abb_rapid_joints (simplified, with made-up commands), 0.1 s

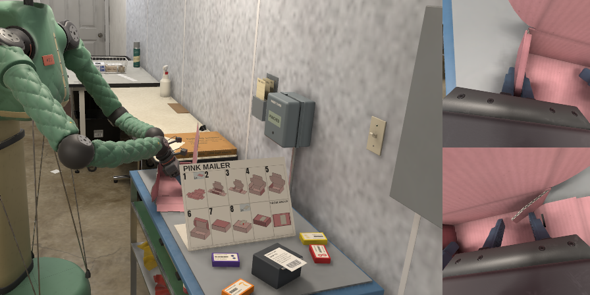R joints 56 31 -91 103 22 -66 74, 746 0 46, 56 13 -82, 22 -98 0, 51. L joints 19 33 -49 112 4 -84 66, 683 155 33, 55 14 -82, 22 -97 -1, 9. Torso joints 857. Base. Camera 1150 -1908 893, -13 94 -33, 99 15 6
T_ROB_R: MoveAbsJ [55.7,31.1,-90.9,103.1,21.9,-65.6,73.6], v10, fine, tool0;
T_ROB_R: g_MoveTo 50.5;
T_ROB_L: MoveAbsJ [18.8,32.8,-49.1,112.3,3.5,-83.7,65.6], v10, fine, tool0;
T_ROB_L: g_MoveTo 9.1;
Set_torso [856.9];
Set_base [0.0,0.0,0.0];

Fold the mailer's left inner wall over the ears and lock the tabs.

T_ROB_R: MoveAbsJ [55.9,29.2,-90.7,101.3,22.2,-65.8,73.4], v150, fine, tool0;
T_ROB_L: MoveAbsJ [18.8,32.8,-49.4,112.2,3.0,-83.7,65.5], v20, fine, tool0;
T_ROB_L: g_MoveTo 1.4;
Set_base [-0.1,0.1,0.0];
